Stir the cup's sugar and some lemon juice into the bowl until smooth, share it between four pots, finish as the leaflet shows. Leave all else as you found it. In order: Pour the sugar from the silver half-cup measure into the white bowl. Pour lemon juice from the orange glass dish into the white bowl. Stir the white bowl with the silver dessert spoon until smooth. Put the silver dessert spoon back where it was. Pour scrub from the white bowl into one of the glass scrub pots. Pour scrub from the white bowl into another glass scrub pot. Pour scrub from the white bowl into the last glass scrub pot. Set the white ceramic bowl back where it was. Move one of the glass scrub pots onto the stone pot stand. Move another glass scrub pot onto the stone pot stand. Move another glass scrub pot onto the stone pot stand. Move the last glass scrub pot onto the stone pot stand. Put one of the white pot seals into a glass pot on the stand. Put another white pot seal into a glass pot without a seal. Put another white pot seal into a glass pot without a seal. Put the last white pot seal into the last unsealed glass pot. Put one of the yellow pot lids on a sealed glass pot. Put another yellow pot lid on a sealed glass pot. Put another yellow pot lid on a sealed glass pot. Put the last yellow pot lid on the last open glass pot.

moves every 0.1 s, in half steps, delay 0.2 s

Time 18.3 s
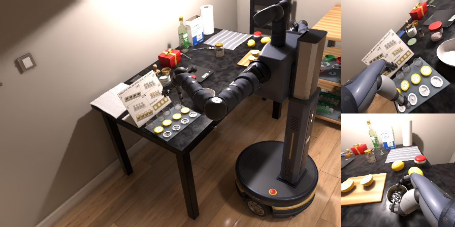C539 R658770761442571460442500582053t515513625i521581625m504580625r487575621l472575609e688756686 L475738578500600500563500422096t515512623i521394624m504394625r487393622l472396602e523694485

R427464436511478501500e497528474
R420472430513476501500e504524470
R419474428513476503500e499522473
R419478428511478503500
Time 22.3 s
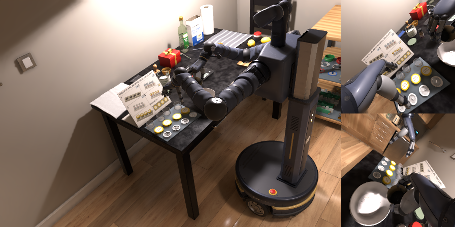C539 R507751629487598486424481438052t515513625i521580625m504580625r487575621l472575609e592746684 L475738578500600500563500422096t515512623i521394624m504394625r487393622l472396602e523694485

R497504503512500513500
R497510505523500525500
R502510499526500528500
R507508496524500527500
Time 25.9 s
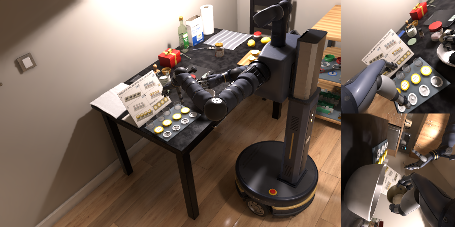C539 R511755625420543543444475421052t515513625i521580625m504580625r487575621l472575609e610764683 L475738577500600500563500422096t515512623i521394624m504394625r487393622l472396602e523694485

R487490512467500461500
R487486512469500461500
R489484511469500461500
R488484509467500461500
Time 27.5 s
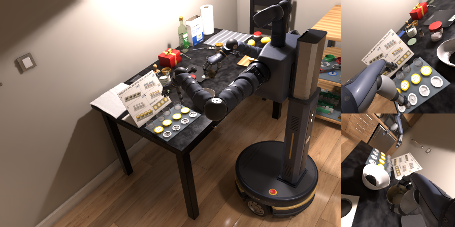C539 R535753654468594491414467462052t515513625i521580625m504580625r487575621l472575609e634757700 L475738578500600500563500422096t515512623i521394624m504394625r487393622l472396602e523694485

R581504574483522498500
R581504574482520496500
R581504574482520496500
R581504574483522498500
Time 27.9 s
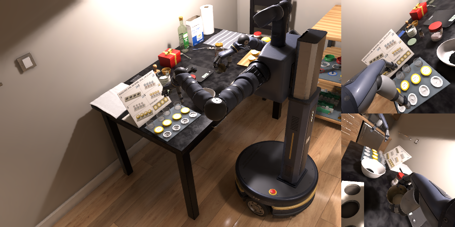C539 R553753670467593484408464482052t515513625i521580625m504580625r487575621l472575609e662753702 L475738578500600500563500422096t515512623i521394624m504394625r487393622l472396602e523694485

R581504574483522498500e625430481
R580504574482522496500e617404482
R569504565485520498500e592408480
R556502554487516499500e562468467
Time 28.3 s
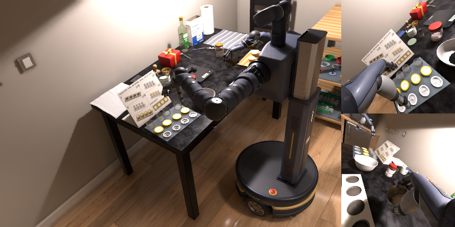C539 R568754684465591477407464499052t515513625i521580625m504580625r487575621l472575609e684743700 L475738578500600500563500422096t515512623i521394624m504394625r487393622l472396602e523694485

R553504550487514497500e537534453
R565504559485516498500e532558440 L500500500
R579506570483520498500e532554434
R586506575482522496500e527544439
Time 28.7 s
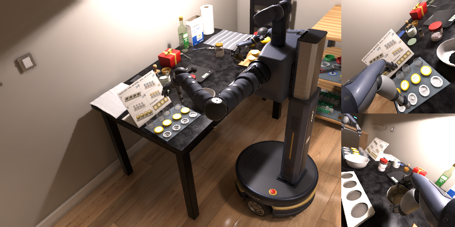C539 R583754697462588472408466517052t515513625i521580625m504580625r487575621l472575609e701738689 L475738577500600500563500422096t515512623i521394624m504394625r487393622l472396602e523694485

R585506573482522496500e518530452
R583508573482522496500
R581508574481522497500
R583508573481522497500
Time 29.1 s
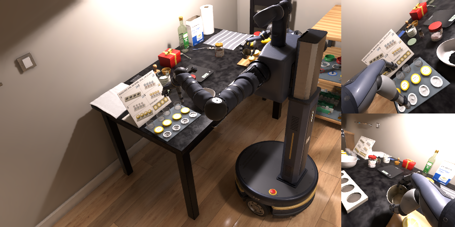C539 R599755711458585468411469534052t515513625i521580625m504580625r487575621l472575609e705744679 L475738577500600500563500422096t515512623i521394624m504394625r487393622l472396602e523694485

R584510575481522497500
R583512573481522497500
R583514573481522497500e505490503
R583516573482522496500e504484509
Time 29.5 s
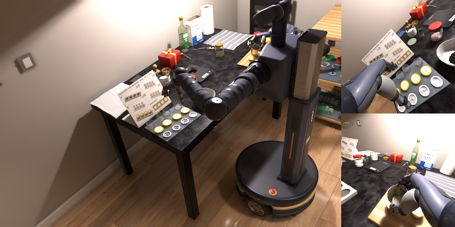C539 R619756729453580463419477554052t515513624i521580625m504580625r487575621l472575609e707747674 L475738577500600500563500422096t515512623i521394624m504394625r487393622l472396602e523694485

R581516572482520496500e501484512
R580524570482520496500e498484517
R580530570483522498500
R578536568483522498500
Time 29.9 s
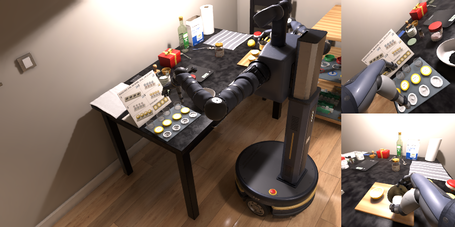C539 R635758743449576461427486567052t515513624i521580625m504580625r487575621l472575609e708744676 L475738577500600500563500422096t515512623i521394624m504394625r487393622l472396602e523694485

R575540565482520496500
R559548553487516497500
R541554537491512498500
R521548517t502523496i499486498 L500500500
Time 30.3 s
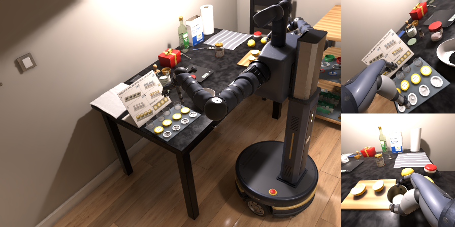C539 R653766759443571459440497580052t515513624i521580625m504580625r487575621l472575609e705740683 L475738577500600500563500422096t515512623i521394624m504394625r487393622l472396602e523694485

R507534504e497500505
R500522500
R500512500
R500508500
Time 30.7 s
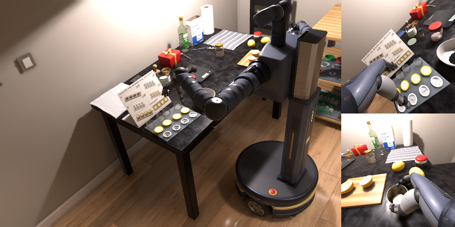C539 R657775762441570459443500582052t516513625i521580625m504580625r487575621l472575609e703741685 L475738578500600500563500422096t515512623i521394624m504394625r487393622l472396602e523694485

R500506500499500498500
R500506500
Rt499524496
R501500502500500500500
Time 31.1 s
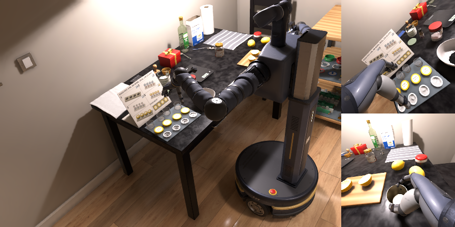C539 R657776762442570460443500582052t517513625i521580625m504580625r487574621l472575609e703740685 L475738577500600500563500422096t515512623i521394624m504394625r487393622l472396602e523694485

hold
R500502500
hold
hold
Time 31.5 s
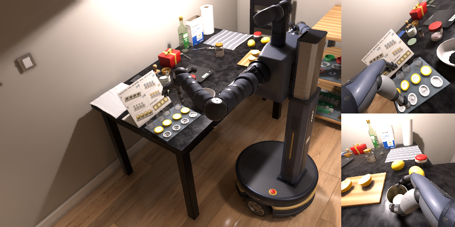C539 R657776763442570460443500582052t516513625i521580625m504580625r487574621l472575609e703740685 L475738578500600500563500422096t515512623i521394624m504394625r487393622l472396602e523694485

hold
R500500500
hold
hold
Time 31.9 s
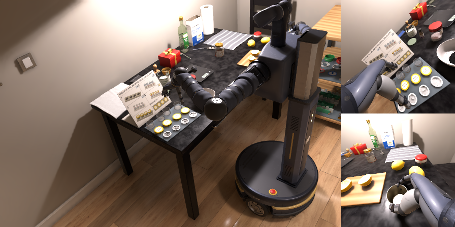C539 R657776763442571460443499582052t516513625i521580625m504580625r487575621l472575609e703741685 L475738577500600500563500422096t515512623i521394624m504394625r487393622l472396602e523694485

Rt499523496
Rt499520497i500488499m501493499
Rt500508500i500495500m500497500r500499500
Rt501500500i500501500m500501500r500501500
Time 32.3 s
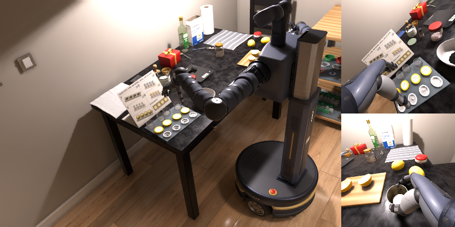C539 R657776763442571460443500582052t516513625i521580625m504580625r487575621l472575609e703741685 L475738577500600500563500422096t515512623i521394624m504394625r487393622l472396602e523694485

Rt501498500i500502500m500502500r500502500l500502500
Rt500498500i500503500m500503500r500504500l500504500
Rt500497500i500504500m500504500r500504500l500505500
Rt499490500i500510500m500510500r500514500l500516498
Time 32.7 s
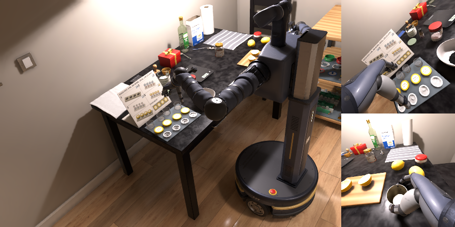C539 R657776763442571460443500582057t516511625i521582625m504582626r487576621l472576609e703740685 L475738578500600500563500422096t515512623i521394624m504394625r487393622l472396602e523694485

Rt499489500i500510500m500511500r500516500l500517497
hold
Ri500503500r500506500
hold
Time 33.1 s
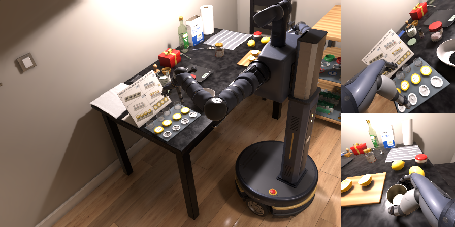C539 R657776762442570460443500582073t515503625i521591626m504591626r487588621l472591608e703741685 L475738578500600500563500422096t515512623i521394624m504394625r487393622l472396602e523694485

hold
hold
Rt500501500
hold
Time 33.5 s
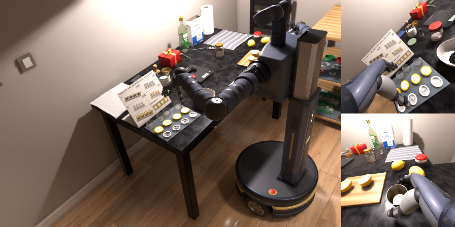C539 R657776763442570460443500582081t515499625i521594626m504594626r487594621l472596606e703741685 L475738578500600500563500422096t515512623i521394624m504394625r487393622l472396602e523694485

R500490500
R499478498
R499460498
R500448500
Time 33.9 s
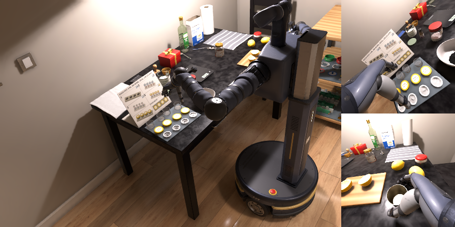C539 R657775763442570460443500582080t515500625i521594626m504594626r487594621l472596606e703740685 L475738578500600500563500422096t515512623i521394624m504394625r487393622l472396602e523694485

R498450501
R500462500498500501500
R500478500
hold
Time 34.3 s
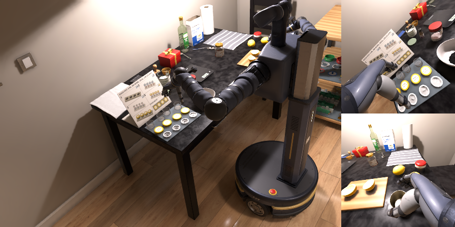C539 R657766762442571460443500582080t515500625i521594626m504594626r487594621l472596606e705738685 L475738577500600500563500422096t515512623i521394624m504394625r487393622l472396602e523694485

hold
R497486480
R493470456
R489458437
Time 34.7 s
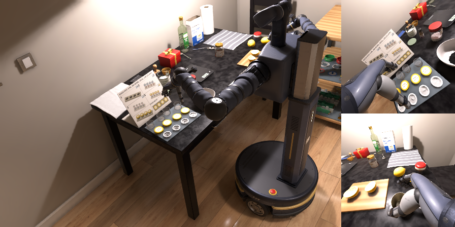C539 R657763762442570459443500582080t515500625i521594626m504594626r487594621l472596606e705737685 L475738578500600500563500422096t515512623i521394624m504394625r487393622l472396602e523694485

R487452429e529514447
R488458439
R490470455
R494484477
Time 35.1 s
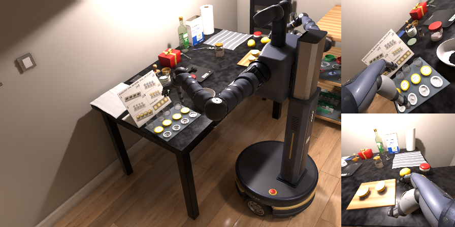C539 R655755750442571460443500582080t515500625i521594626m504594626r487594621l472596606e710740675 L475738577500600500563500422096t515512623i521394624m504394625r487393622l472396602e523694485

hold
hold
R500500500
hold
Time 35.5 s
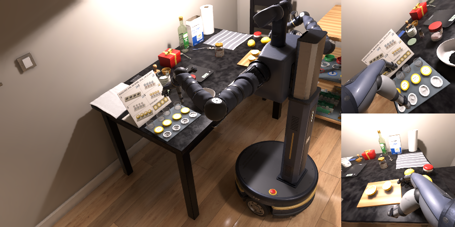C539 R654751744442570459443500582080t515500625i521594626m504594626r487594621l472596606e712741671 L475738578500600500563500422096t515512623i521394624m504394625r487393622l472396602e523694485

B500500505
B500500513
B500500523
L499500498 B500500532
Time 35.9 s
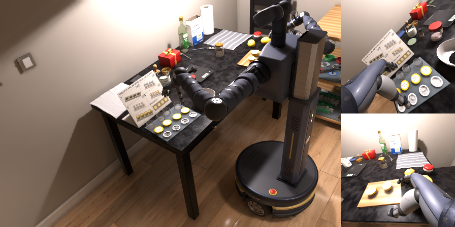C539 R653751744442570459443500582080t515500625i521594626m504594626r487594621l472596606e712742671 L475738577500600500563500422096t515512623i521394624m504394625r487393622l472396602e523694485

R498498501 B500500541
B500500549
R498500501 L499500498 B500500556
B500500563
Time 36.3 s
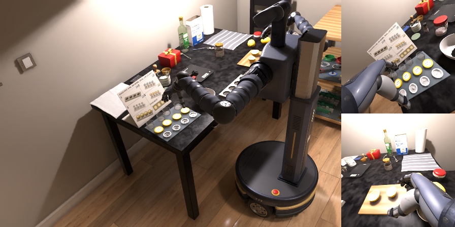C539 R638750747446570454435500576080t515500625i521594626m504594626r487594621l472596606e703741679 L476738564500600500570500428096t515512623i521394624m504394625r487393622l472396602e533694476

R498500499 L501500498 B500500568
B500500573
B500500577
B500500580
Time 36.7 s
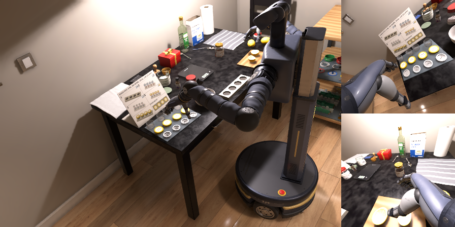C539 R607751747455570445422500563080t515500625i521594626m504594626r487594621l472596606e684741693 L482738537500600500582500443096t515512623i521394624m504394625r487393622l472396602e554694462

B500500581
B500500581
B500500581
B500500579
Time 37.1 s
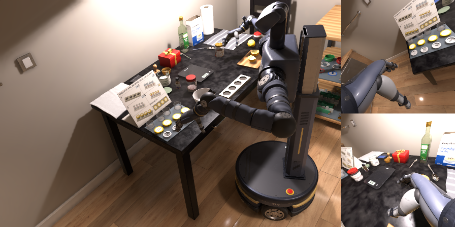C539 R568751738470570436410500543080t515500625i521594626m504594626r487594621l472596606e656741704 L497738505500600500593500464096t515512623i521394624m504394625r487393622l472396602e585694449

B500500577
B500500573
B500500568
B500500561
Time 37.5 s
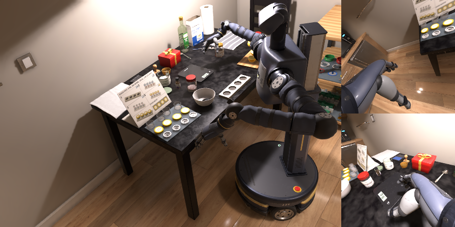C539 R532751721486570430402500520080t515500625i521594626m504594626r487594621l472596606e625741708 L519738477500600500599500487096t515512623i521394624m504394625r487393622l472396602e618694444

B500500555
R501500502 B500500548
B500500539
L498500501 B500500530
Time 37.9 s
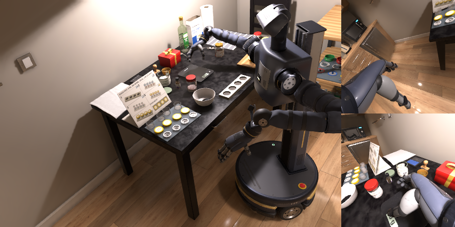C539 R508750701500570429400500501080t515500625i521594626m504594626r487594621l472596606e601741707 L541738459500600500600500506096t515512623i521394624m504394625r487393622l472396602e644694446

R502500501 B500500522
B500500513
R502500501 L499500502
R501500502
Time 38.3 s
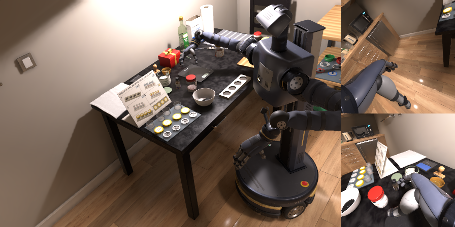C539 R496751689507570429400500491080t515500625i521594626m504594626r487594621l472596606e588741704 L554738452500600500599500516096t515512623i521394624m504394625r487393622l472396602e658694448

hold
hold
hold
R494500508501514498500t500497500i500503500m500503500r500503500l500503499
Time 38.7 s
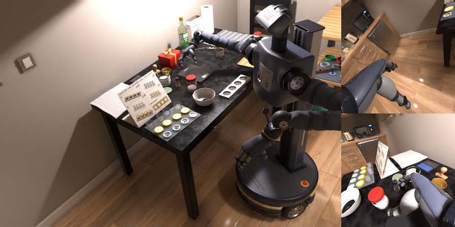C539 R496751689507570429400500490080t515500625i521594626m504594626r487594621l472596606e588742704 L554738452500600500599500517096t515512623i521394624m504394625r487393622l472396602e658694448

R486500516503528495500
R481502522503540495500
R475502523503548495500
R474502526504552493500
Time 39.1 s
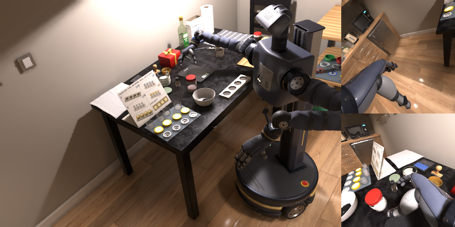C539 R494751691501571429400502501084t515497625i521597626m504596626r487597621l472598606e590742704 L554738452500600500599500516096t515512623i521394624m504394625r487393622l472396602e658694448

R472500526504552493500
R472502526504554493500e516482506
R471504524504554493500e505492503
R473502524504552493500e489504499
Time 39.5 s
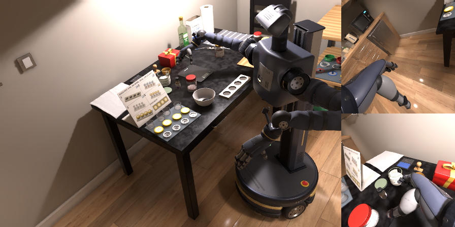C539 R488751697479573435408507538086t515497625i521597626m504597626r487597621l472599605e595741704 L554738452500600500599500516096t515512623i521394624m504394625r487393622l472396602e658694448

R471502524504552493500e482500503
R469502525504554493500
R469502523504554491500
R469500523504552493500
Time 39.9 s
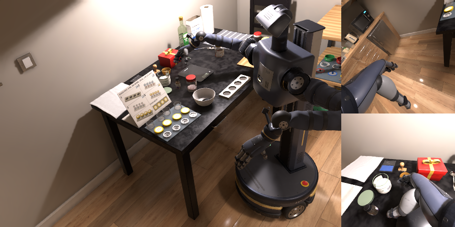C539 R480752703458577452434510574086t515497625i521597626m504597626r487597621l472599605e592739705 L554738452500600500599500516096t515512623i521394624m504394625r487393622l472396602e658694448

R469502523504552493500
R469502525504554493500
R469500525504554493500e437450511
R469502523504554493500e428436509
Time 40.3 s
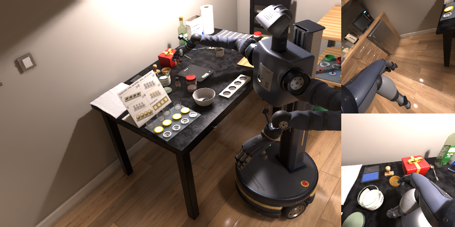C539 R474753709449581470463511592086t515497625i521597626m504597626r487597621l472599605e585736706 L554738452500600500599500516096t515512623i521394624m504394625r487393622l472396602e658694448

R466502521504552491500
R467504523504552491500
R467508523504554493500
R467518523504554493500
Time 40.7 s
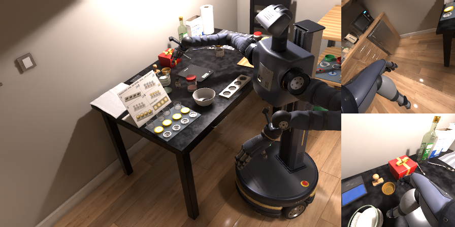C539 R467753715447585494503509600086t515497625i521597626m504597626r487597621l472599605e570723708 L554738452500600500599500516096t515512623i521394624m504394625r487393622l472396602e658694448

R465526526504552493500
R465536526504552491500
R466542521504550491500
R476540511503534495500e410478425
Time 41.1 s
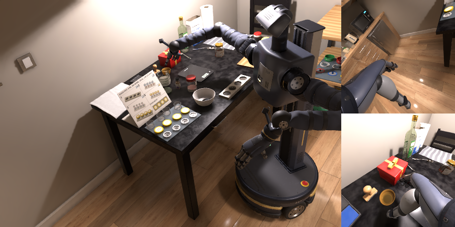C539 R460757721454587517542504591086t515497625i521597626m504597626r487597621l472599605e549701702 L554738452500600500599500516096t515512623i521394624m504394625r487393622l472396602e658694448

R489532505502516499500e448492454
R497514505502506499500e480498478
R501502502
hold
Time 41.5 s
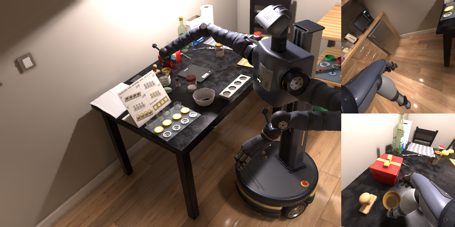C539 R455766725464588531565500576086t515497625i521597626m504597626r487597621l472599605e529693686 L554738452500600500599500516096t515512623i521394624m504394625r487393622l472396602e658694448

hold
R500500500
hold
R500506500
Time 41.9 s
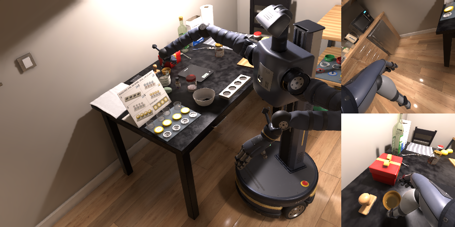C539 R455766725464588531565500576086t515497625i521597626m504597626r487597621l472599605e529693686 L554738452500600500599500516096t515512623i521394624m504394625r487393622l472396602e658694448

R496514501
R492522502498500501500e483500482
R490532501e469490463
R490534501e455482439
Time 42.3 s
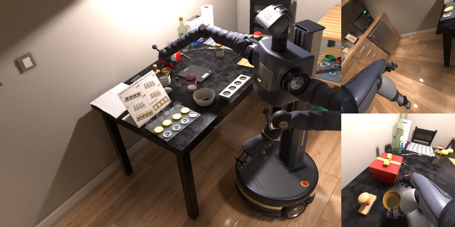C539 R455768725464588531565500576086t515497625i521597626m504597626r487597621l472599605e528694685 L554738452500600500599500516096t515512623i521394624m504394625r487393622l472396602e658694448

R493520504e454476429
Re474484457
hold
hold
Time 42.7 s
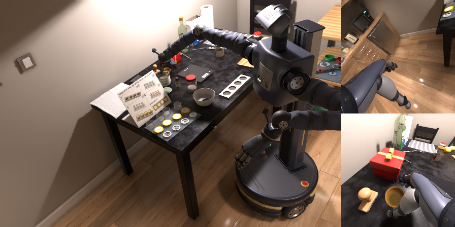C539 R452774726464588530565500576086t515497625i521597626m504597626r487597621l472599605e519690673 L554738452500600500599500516096t515512623i521394624m504394625r487393622l472396602e658694448

hold
hold
hold
hold
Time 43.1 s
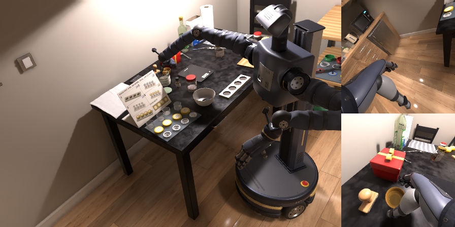C539 R453774726464588530565501576086t515497625i521597626m504597626r487597621l472599605e519690673 L554738452500600500599500516096t515512623i521394624m504394625r487393622l472396602e658694448

hold
R500498500e502502499 L500498500e500512500
R500498500e504506501 L500498500e498526499
Re507508502 Le495534497
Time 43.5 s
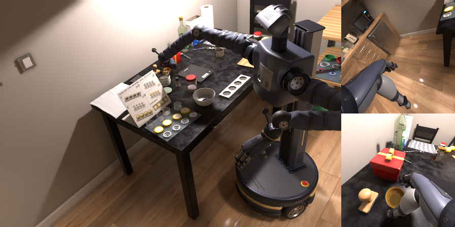C539 R453774726464588530565500576086t515497625i521597626m504597626r487597621l472599605e519690673 L554738452500600500599500516096t515512623i521394624m504394625r487393622l472396602e658694448

Re507510504 Le495536497
R500500500e507512504 Le495536495
Re507510502 L500500500e495530497
Le498516499
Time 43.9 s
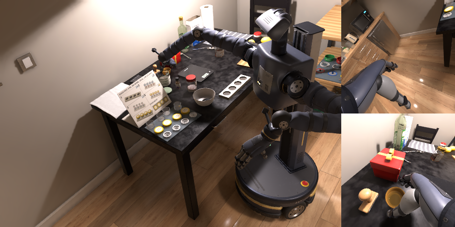C539 R453774726464588530565501576086t515497625i521597626m504597626r487597621l472599605e520692673 L554738452500600500599500516096t515512623i521394624m504394625r487393622l472396602e657700448

R500500500
hold
hold
hold
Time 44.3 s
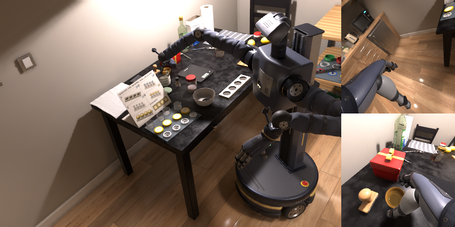C539 R453774726464588530565500576086t515497625i521597626m504597626r487597621l472599605e521693673 L554738452500600500599500516096t515512623i521394624m504394625r487393622l472396602e656705447

hold
R497510503
R495520503
R493524506
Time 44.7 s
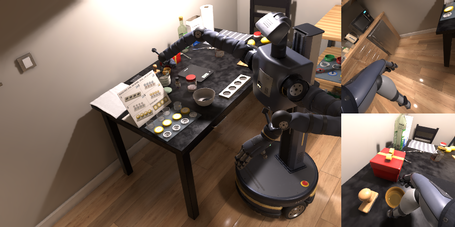C539 R453774726464588530565500576086t515497625i521597626m504597626r487597621l472599605e521694673 L554738452500600500599500516096t515512623i521394624m504394625r487393622l472396602e656705447

R495520503
R498512501
hold
hold
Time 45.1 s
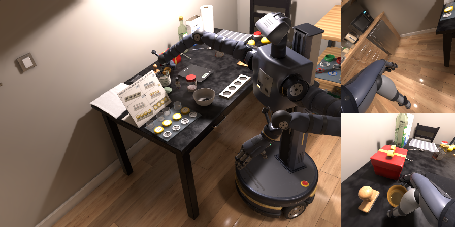C539 R451779727464589530565500576086t515497625i521597626m504597626r487597621l472599605e519698673 L554738452500600500599500516096t515512623i521394624m504394625r487393622l472396602e656705447

hold
hold
hold
Rt500507500i500493500m500492500r500491500l500494503
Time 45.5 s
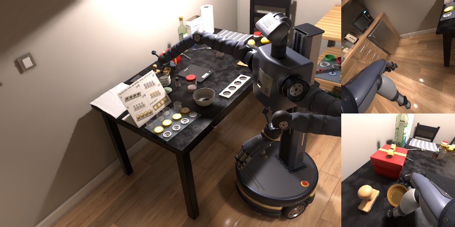C539 R451779727464588530565500576086t515497625i521597626m504597626r487597621l472599605e519698673 L554738452500600500599500516096t515512623i521394624m504394625r487393622l472396602e656705447

Rt500511500i500489500m500489500r500487500l500490504
Ri500489500m500489500r500487500l500490503
Rt500509500i500490500m500488500r500488500l501490501
Rt500510500i500489500m500488500r500489500l500488500
